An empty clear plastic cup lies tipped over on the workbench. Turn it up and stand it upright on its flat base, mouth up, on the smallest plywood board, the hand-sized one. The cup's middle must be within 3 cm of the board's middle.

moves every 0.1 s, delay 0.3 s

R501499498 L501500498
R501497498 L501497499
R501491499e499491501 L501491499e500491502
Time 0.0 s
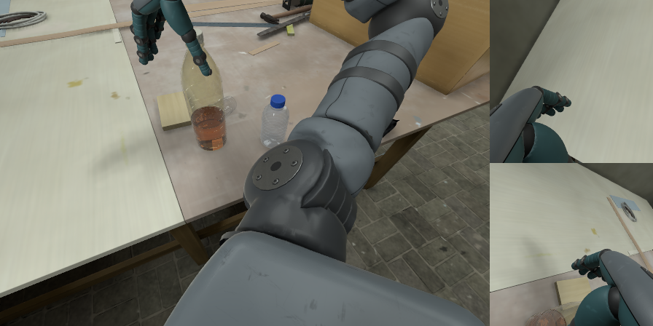C554 R472547341500600500406500534096t515488623i521606624m504606625r487607622l472604602e554528331 L394562280500600500594500466096t515512623i521394624m504394625r487393622l472396602e421536207

R501483499e499482501 L501482498e500483501
R501476498e498478501 L501476498e500478501
R501473498e496477502 L501474498e501476502
R500474499e497477502 L500474499e501476502
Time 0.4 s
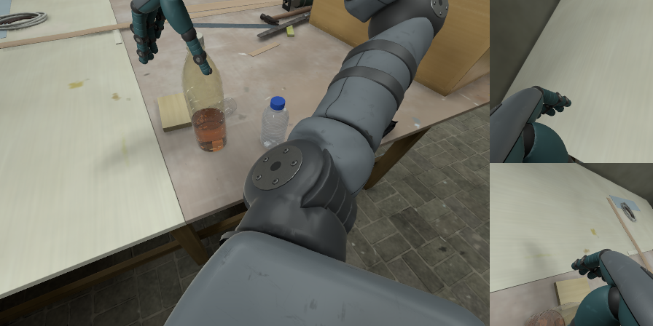C554 R472545341500600500406500534096t515488623i521606624m504606625r487607622l472604602e554528331 L394560280500600500594500466096t515512623i521394624m504394625r487393622l472396602e421535207

R500477499e498477501 L500476499e501478502
R501479498e499479501 L501479499e500480501
R501483498e501481500 L501484498e499482500
R501490498e501487500 L501491498e499488500
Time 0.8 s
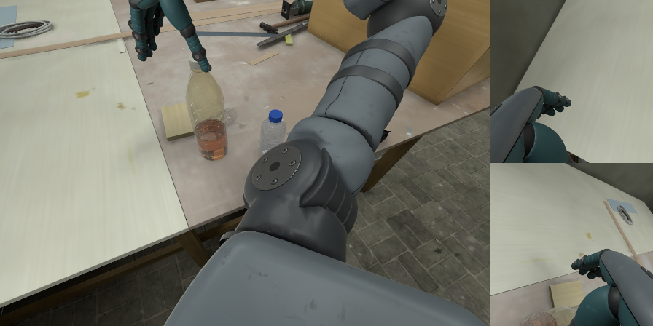C554 R472543336500600500406500535096t515488623i521606624m504606625r487607622l472604602e554527326 L393558276500600500594500465096t515512623i521394624m504394625r487393622l472396602e419534203

hold
hold
hold
R501499499 L501498498
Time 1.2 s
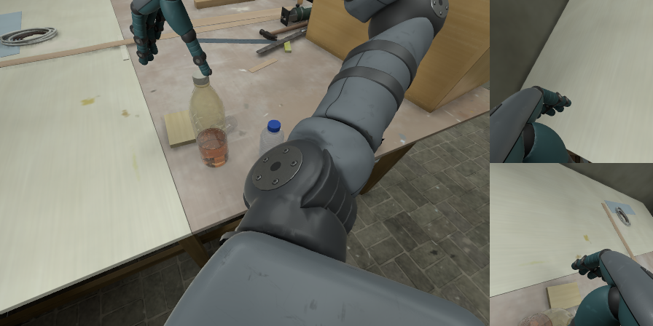C554 R470551336500600500406500534096t515488623i521606624m504606625r487607622l472604602e553533327 L392566277500600500594500465096t515512623i521394624m504394625r487393622l472396602e418540204

hold
hold
Ri501500500r500492501l500499501
Ri502500500m501500500r500462496l502480507
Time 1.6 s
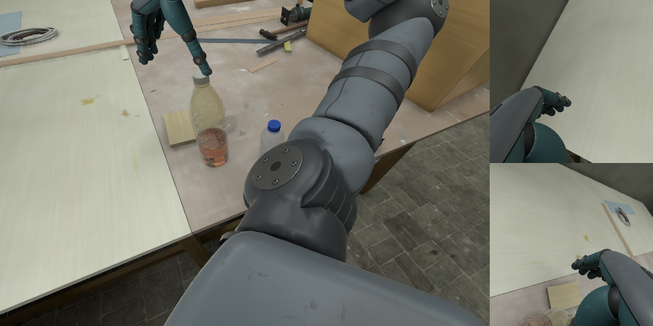C554 R470551336500600500406500534096t515488623i521606624m504606625r487607622l472604602e553533327 L392566277500600500594500466096t515512623i521394624m504394625r487393622l472396602e418540203

Rm502500500r502437471l505448498
Rm502500500r502447450l507438471
Ri501500500r502474452l505459452
Rr501496473l502487464
Rl500500483
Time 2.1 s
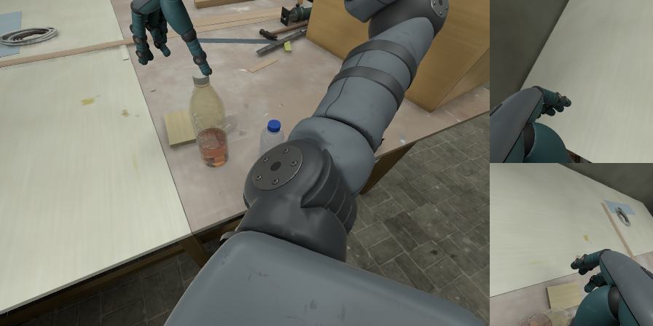C554 R470551337500600500406500534096t515488623i523605624m505606625r487566616l474579609e553533327 L392566277500600500594500466096t515512623i521394624m504394625r487393622l472396602e418540203

Rr500500497
R502500501l500501497
R503500505501501500500r500500499l501500498
R506502512502502500500l501501499
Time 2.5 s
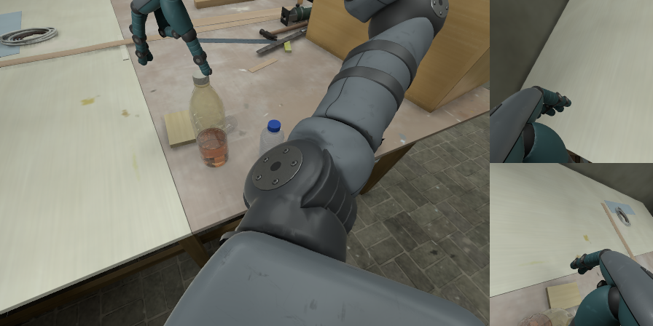C554 R470551337500600500406500534096t515488623i524605624m506606625r490540567l478538563e553533327 L392566277500600500594500466096t515512623i521394624m504394625r487393622l472396602e418540203

R509506521503503500500
R512512530504504501500
R515519536505505501500
R516526538507505500500
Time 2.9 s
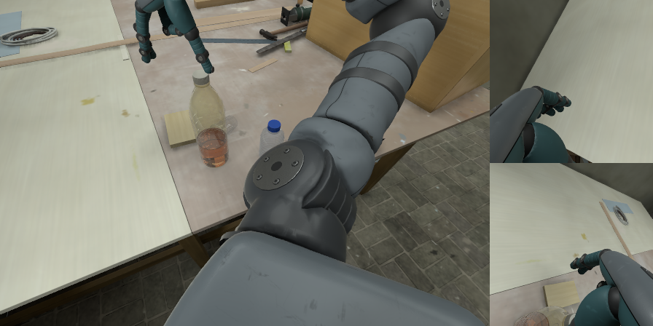C554 R471552340500600501407500536096t515488623i524605624m506606625r490540566l479539560e554533326 L392566277500600500594500466096t515512623i521394624m504394625r487393622l472396602e418540203

R516532537507505500500
R515537534507504500500
R513542530507503499500
R512545526507502499500
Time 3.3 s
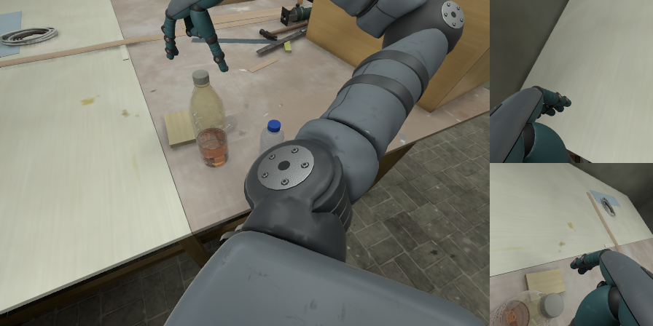C554 R477560356500600508409496542096t515488623i524605624m506606625r490540566l479539560e559536323 L392566277500600500594500466096t515512623i521394624m504394625r487393622l472396602e418540203

R510547523507501500500
R509548519507499500500
R507548515507498499500
R505545511506497499500
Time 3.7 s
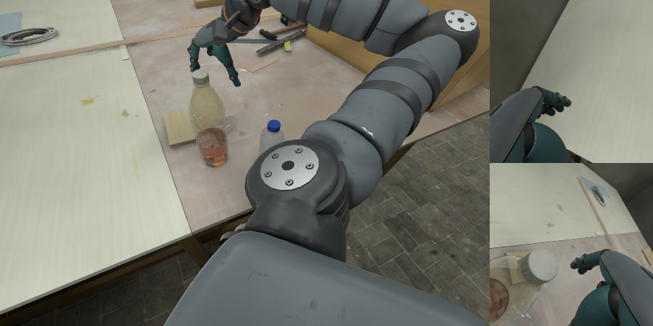C554 R483571369501598518412493546096t515488623i524605624m506606625r490540566l479539560e563531318 L392559276500600500594500465096t515512623i521394624m504394625r487393622l472396602e417533202

R503541508506497500500
R502535505506497500500
R501529502505496500500
R500522500504496500500
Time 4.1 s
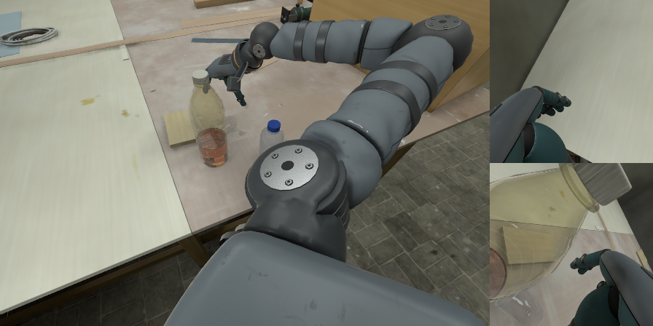C554 R486592377501596527410489543096t515488623i524605624m506606625r490540566l479539560e562533319 L392559276500600500594500465096t515512623i521394624m504394625r487393622l472396602e417533202

R499516499503497500500
R499511498502498500500
R499506498502499500500
R499502498
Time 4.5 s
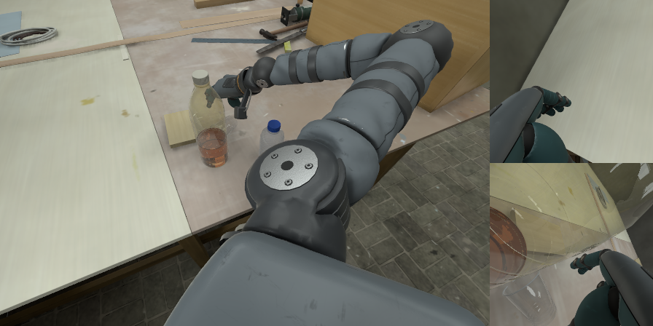C554 R487605379500594533408487538096t515488623i524605624m506606625r490540566l479539560e560535322 L392559276500600500594500465096t515512623i521394624m504394625r487393622l472396602e417533202

R500501498
hold
hold
hold
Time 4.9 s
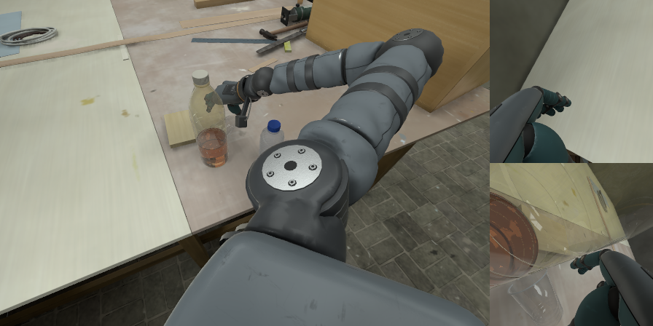C554 R486609380499593536407485535096t515488623i524605624m506606625r490540566l479539560e560538323 L392559276500600500594500465096t515512623i521394624m504394625r487393622l472396602e417533202

hold
R501499498
R501498497
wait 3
R500511498t500505501i500491501m500494500
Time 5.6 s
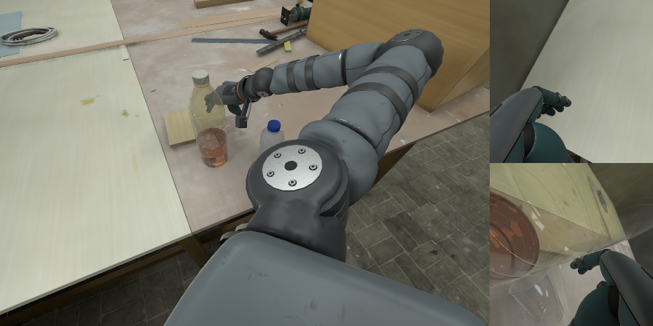C554 R486609379499593536407485535096t515488623i524605624m506606625r490540566l479539560e560538322 L392559276500600500594500465096t515512623i521394624m504394625r487393622l472396602e417533202

R498523498t500511501i500486501m500489500
R496526498t500511501i500486500m500488500
R496524498t500513500i500489500m500488500
R497516498t500512500i500488500m500488500
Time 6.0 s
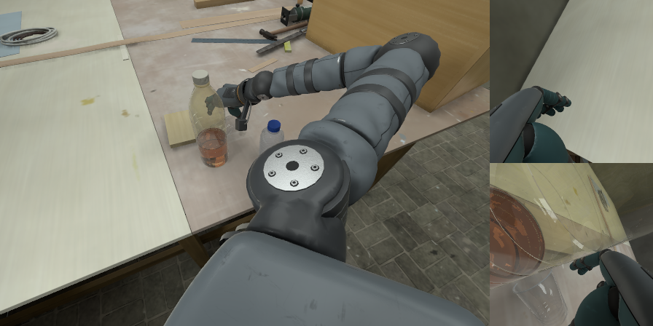C554 R485620380499593536407486534095t515491624i524599625m506603625r490540566l479539560e559546325 L392566276500600500594500466096t515512623i521394624m504394625r487393622l472396602e418540203

R499509498t500512500i500488500m500488500
Rt500512500i500495500m500488500
Rt500504500i500496500m500495500
Rt500499500i500499500m501500500
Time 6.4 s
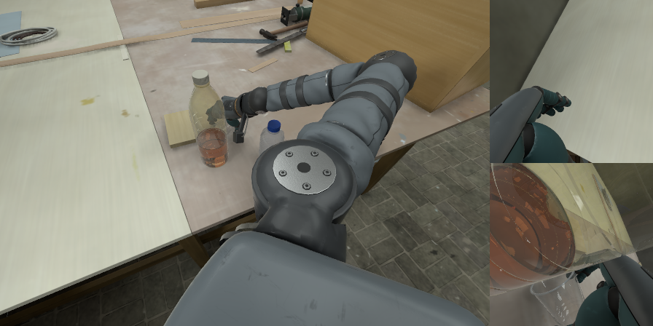C554 R484622379499593536407485535063t515507624i524583625m506587625r490540566l479539560e557546325 L392559276500600500594500465096t515512623i521394624m504394625r487393622l472396602e417533202

Rt500501500i500496500m500501500r500500499l500500498
Rt500503500r500500497
Rt501505500m500498500l500500497
Rt501505500i500497500r500500497
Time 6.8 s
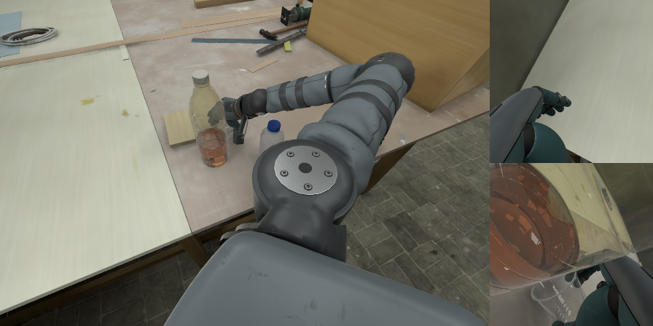C554 R484623379499593536407485535054t515510624i524579625m506580625r490540566l479539560e557547325 L392559276500600500594500465096t515512623i521394624m504394625r487393622l472396602e417533202

Ri499496500m500498500r500501498l500500498
Rr500501498l500501498
R502496498t501505500m500498500
R504492499i500496499
R508486500500501501500
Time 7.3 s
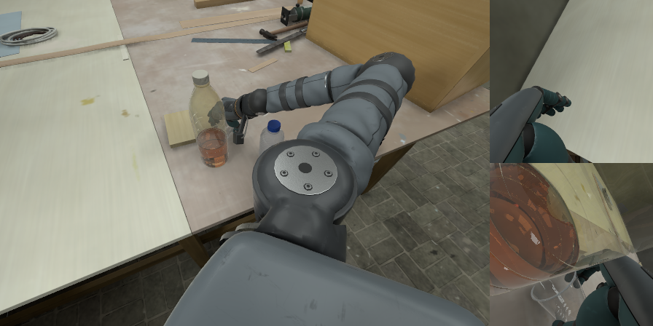C554 R484630380499593536407485534051t515512625i524579626m506578625r490540562l479540556e557554327 L392566276500600500594500466096t515512623i521394624m504394625r487393622l472396602e418540203

R511481502500501502500
R513477507500503505500
R513476511500505510500
R512479513500506514500
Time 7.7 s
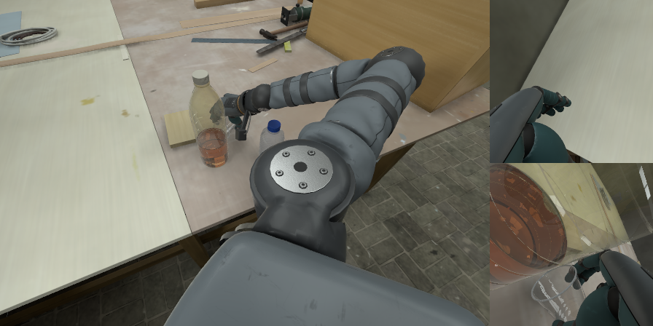C554 R486625380498593536408485535050t515512625i524578625m506577625r490541561l478540555e559551326 L392566276500600500594500466096t515512623i521394624m504394625r487393622l472396602e418540203

R510484514499507516500
R507488514499507517500
R504490515499506517500
R501492515499505517500
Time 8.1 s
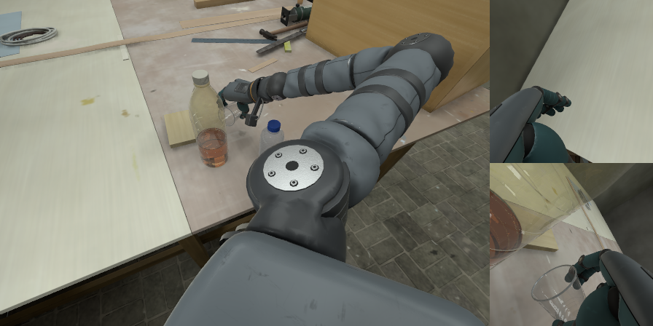C554 R491609385486592536414470542050t515512625i524578625m506577625r490541561l478540555e562538320 L392559276500600500594500465096t515512623i521394624m504394625r487393622l472396602e417533202

R498494514498505517500
R495495514497504518500e489506511
R493496513497502518500e484505516
R489498511495500517500e482506516
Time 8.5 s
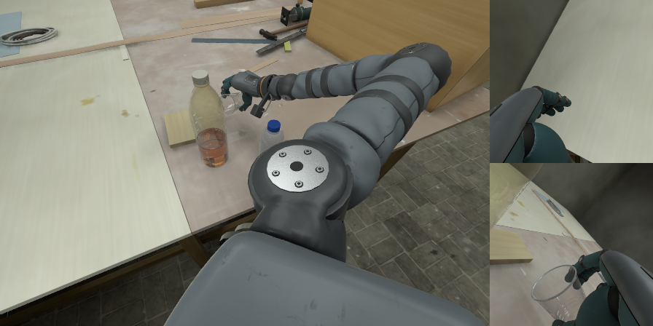C554 R492605391468587536427453550050t515512625i524578625m506577625r490541561l478540555e563541320 L392559276500600500594500465096t515512623i521394624m504394625r487393622l472396602e417533202

R485498510493499517500
R481499507492498515500
R477499504490497514500
R475500500488496513500
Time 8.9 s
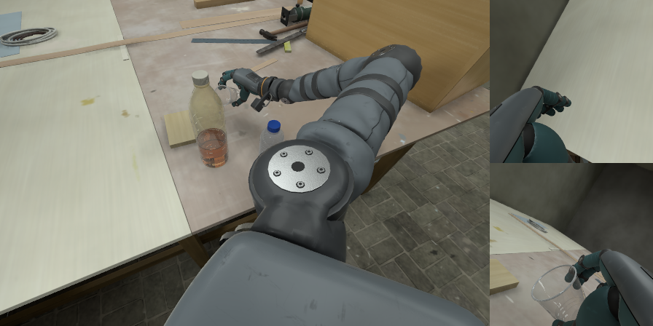C554 R486604398444577531446437556050t515512625i524578625m506577625r490541561l478540555e557544325 L392559276500600500594500465096t515512623i521394624m504394625r487393622l472396602e417533202

R474500497487495511500
R474500494486494509500
R474500492485494507500
R475500491485494506500
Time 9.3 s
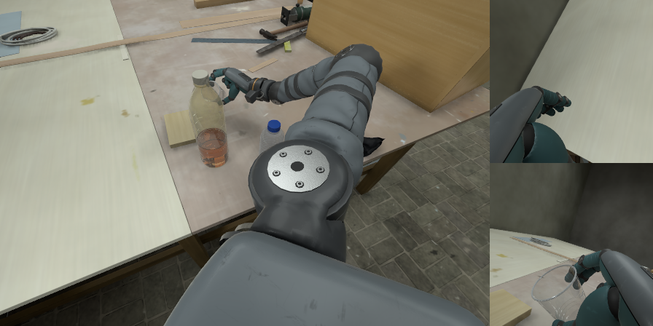C554 R475604399427567516456437564050t515512625i524578625m506577625r490541561l478540555e547547332 L392559276500600500594500465096t515512623i521394624m504394625r487393622l472396602e417533202

R476501490484494505500
R477501489483495504500
R479501489483495503500
R481502489484495503500
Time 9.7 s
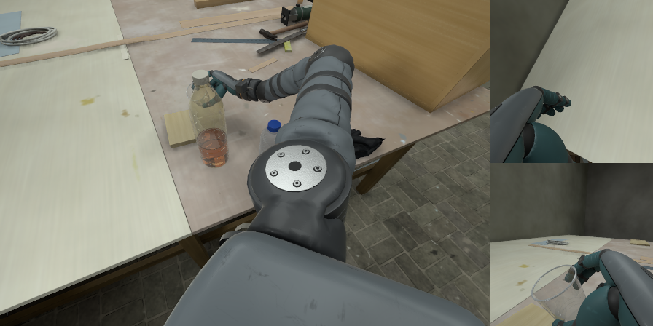C554 R463611396420560493455448573050t515512625i524578625m506577625r490541561l478540555e538556338 L392566276500600500594500466096t515512623i521394624m504394625r487393622l472396602e418540203

R483502490485495502500
R486502491486496501500
R488502491487497501500
R490502491489498501500
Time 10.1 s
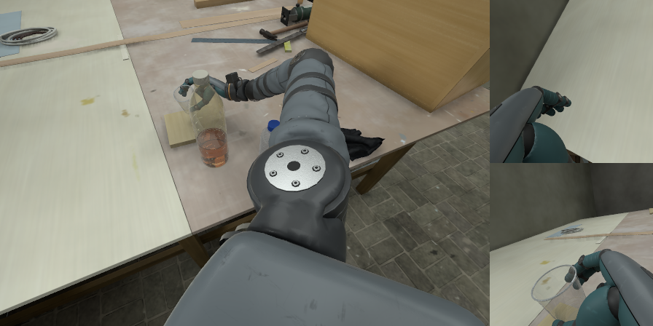C554 R453612391419552472451465580050t515512625i524578625m506577625r490541561l478540555e531558340 L392566276500600500594500466096t515512623i521394624m504394625r487393622l472396602e418540203

R491503492491498501500
R492504493493498500500
R493505493495499500500
R495505494
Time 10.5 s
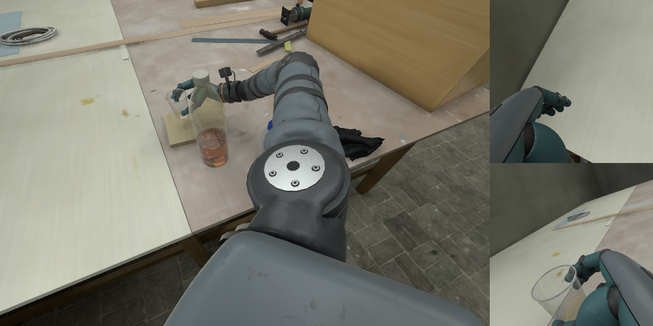C554 R448613388420544460447480583050t515512625i524578625m506577625r490541561l478540555e525560341 L392566276500600500594500466096t515512623i521394624m504394625r487393622l472396602e418540203

R498503497
R500501498
hold
hold
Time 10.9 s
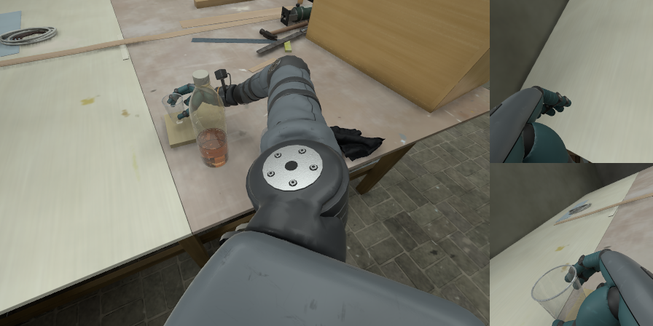C554 R445616386420541456446485583050t515512625i524578625m506577625r490541561l478540555e522562341 L392566276500600500594500466096t515512623i521394624m504394625r487393622l472396602e418540203

hold
hold
R501498498
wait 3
R500503497
R500508497
R500510498501500500500
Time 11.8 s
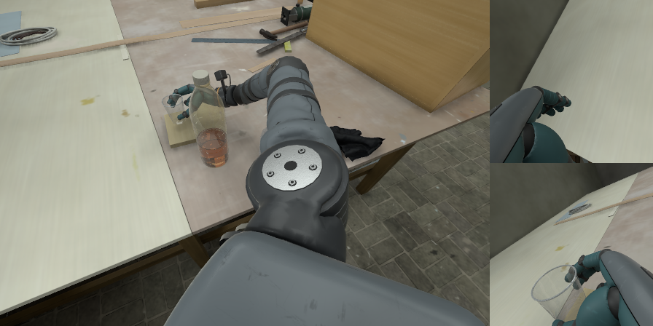C554 R445616386420542456446485583050t515512625i524578625m506577625r490541561l478540555e521562341 L392566276500600500594500466096t515512623i521394624m504394625r487393622l472396602e418540203

R501509498
R501506497
R501504498
hold
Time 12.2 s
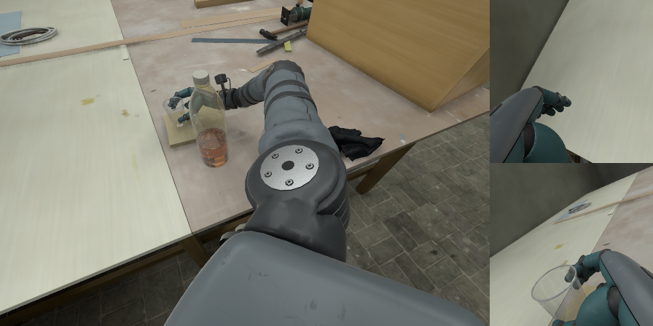C554 R445619386420542456446485583050t515512625i524578625m506577625r490541561l478540555e519564341 L392566276500600500594500466096t515512623i521394624m504394625r487393622l472396602e418540203

hold
hold
R501499498t501502500i500498500
Rt500501500i500499500
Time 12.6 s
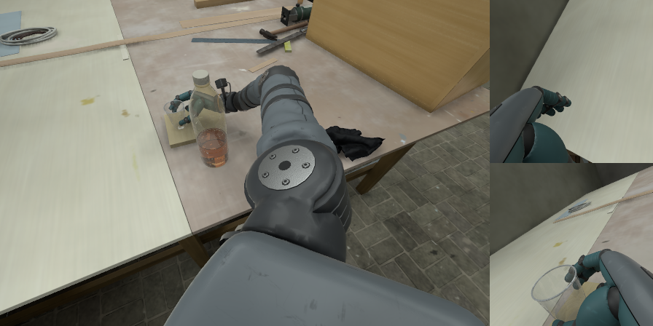C554 R445622385420542456446484583050t515512625i524578625m506577625r490541561l478540555e518566341 L392566276500600500594500466096t515512623i521394624m504394625r487393622l472396602e418540203

Rt500499500i500501500m500501500
Rt500498500i500502500m500502500
Rt500497500i500503500m500503500
R501499498t500497500i500503500m500504500
Rt500492500i500509500m500511500r500500502l500500501
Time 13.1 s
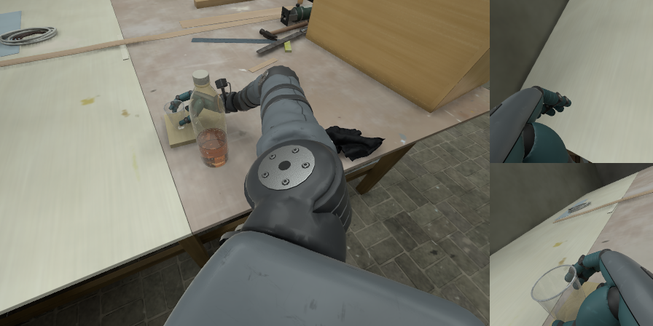C554 R445622385420542456446484583051t515512625i524579625m506577625r490541561l478540555e518566341 L392566276500600500594500466096t515512623i521394624m504394625r487393622l472396602e418540203

R502497499t500488500i500513500m500515500l500500502
R504494500t500485500i499513501m500518500r500499503
R508490502t500485498i499513500m500518500r500500502l500500502
R514483504r500500502
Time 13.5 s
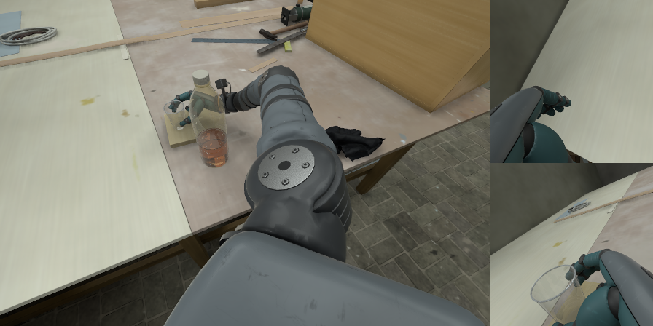C554 R445622385420542456446484583061t515507625i524584625m506583625r490541561l478540555e518567341 L392566276500600500594500466096t515512623i521394624m504394625r487393622l472396602e418540203

R518476507i500508498r500500502
R521472510
R522471509l501499501
R519475508i500501500
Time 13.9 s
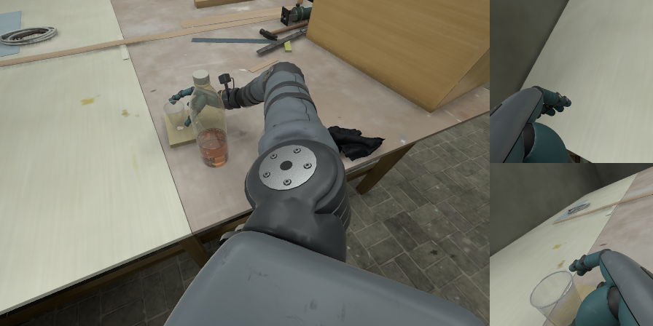C554 R448618387420542456446484583096t515490624i523602626m507605626r490540564l478540558e521564341 L392566276500600500594500466096t515512623i521394624m504394625r487393622l472396602e418540203

R514481505
R509487502l500499501
R505492500
R502496499
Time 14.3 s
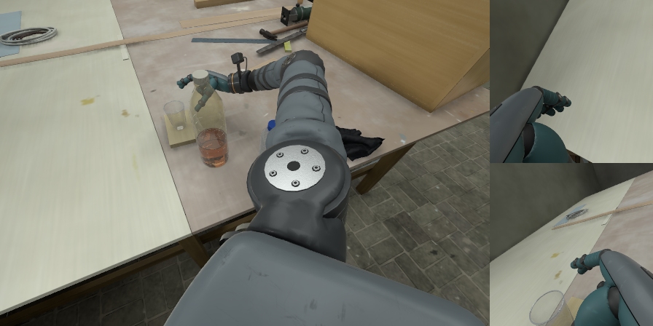C554 R456608392420542456446484583096t515488623i524606624m507606626r490540566l478540559e528559340 L392566276500600500594500466096t515512623i521394624m504394625r487393622l472396602e418540203

hold
hold
hold
hold
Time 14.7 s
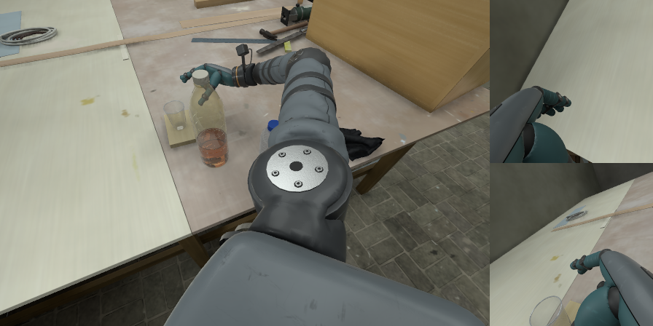C554 R460603393420542456446484583096t515488623i523605625m507606626r490540566l479539560e530558340 L392566276500600500594500466096t515512623i521394624m504394625r487393622l472396602e418540203

hold
hold
hold
hold
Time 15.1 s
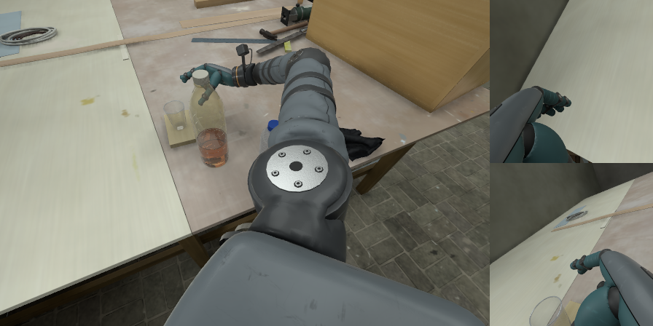C554 R460603393420542456446484583096t515488623i523605625m507606626r490540566l479539560e530558340 L392566276500600500594500466096t515512623i521394624m504394625r487393622l472396602e418540203

hold
hold
hold
hold
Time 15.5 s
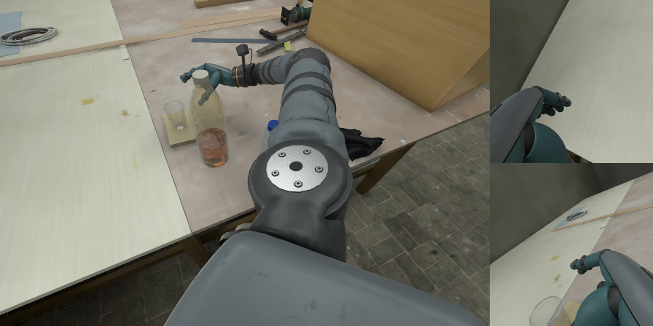C554 R460603393420542456446484583096t515488623i523605625m507606626r490540566l479539560e529558340 L392566276500600500594500466096t515512623i521394624m504394625r487393622l472396602e418540203

done
